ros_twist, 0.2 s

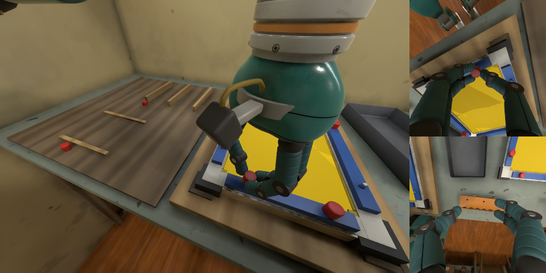R 334 -428 203, 0 0 -100, 1 -100 0, 60, tips 0 -39 145, 12 38 146, -12 38 146. L 313 -23 80, -1 -1 -100, 64 77 -2, 7, tips 0 12 145, 12 -13 146, -12 -11 146. Base. Head 12 41. Camera 191 17 246, 74 15 -66, 20 -98 0

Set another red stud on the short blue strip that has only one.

right_twist: {linear: {x: 0.000, y: 0.000, z: 0.000}, angular: {x: 0.00, y: 0.00, z: 0.00}}
right_gripper: {position: 0.060}
right_thumb: {thumb_x: 0.000, thumb_y: 0.000, thumb_z: 0.000}
right_index: {index_x: 0.000, index_y: 0.000, index_z: 0.000}
right_middle: {middle_x: 0.000, middle_y: 0.000, middle_z: 0.000}
left_twist: {linear: {x: 0.000, y: 0.000, z: 0.000}, angular: {x: 0.00, y: 0.00, z: 0.00}}
left_gripper: {position: 0.000}
left_thumb: {thumb_x: 0.000, thumb_y: 0.000, thumb_z: 0.000}
left_index: {index_x: 0.000, index_y: 0.000, index_z: 0.000}
left_middle: {middle_x: 0.000, middle_y: 0.000, middle_z: 0.000}
cmd_vel: {linear: {x: 0.000, y: 0.000}, angular: {z: 0.00}}
head: {pan: 0.00, tilt: 0.00}
